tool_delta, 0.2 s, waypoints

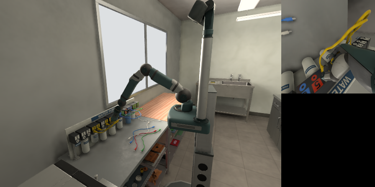R -276 560 1165, -29 64 71, -46 55 -69, 18, tips 17 25 106, 17 73 108, 7 43 75. Base. Camera 768, -1 25 97, 100 4 0

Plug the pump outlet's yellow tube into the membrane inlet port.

R501492488500515521499t500499500i499498500m499500500 B500500500
